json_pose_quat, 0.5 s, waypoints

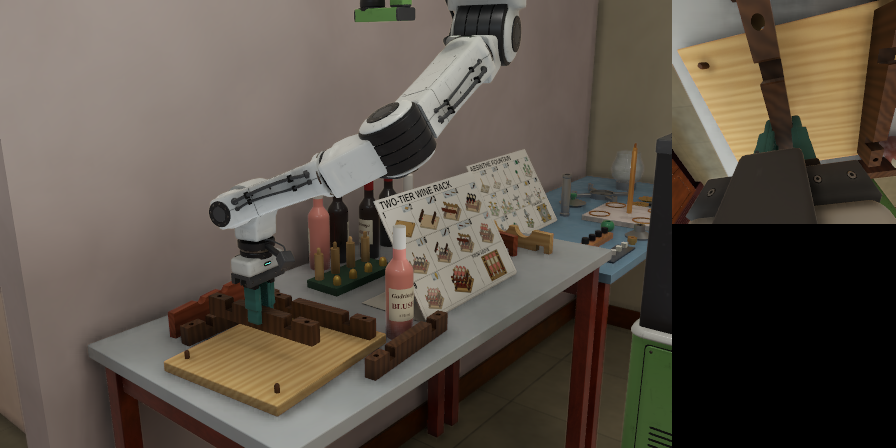R 576 378 96, 0 0 -100, 9 -100 0, 23. Base. Camera -359 1171 619, 65 -71 -27, -74 -67 -3
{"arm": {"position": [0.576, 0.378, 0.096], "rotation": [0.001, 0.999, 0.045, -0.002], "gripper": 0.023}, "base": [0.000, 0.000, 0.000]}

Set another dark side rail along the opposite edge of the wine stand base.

{"arm": {"position": [0.553, 0.473, 0.078], "rotation": [-0.002, 0.999, 0.049, 0.001], "gripper": 0.001}}
